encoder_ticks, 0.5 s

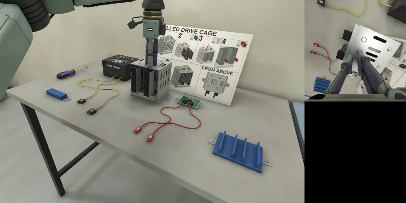R joints -33 119 89 75 62 98 -149, 787 -79 165, 0 0 -100, 97 26 0, 12. Torso joints 571. Base. Camera 202 -330 368, 80 32 -51, 40 -92 4
1670,3400,3061,2898,2758,3164,356,12,571,0,0,2048

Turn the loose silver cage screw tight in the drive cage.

1670,3400,3066,2903,2756,3159,221,12,571,0,0,2048
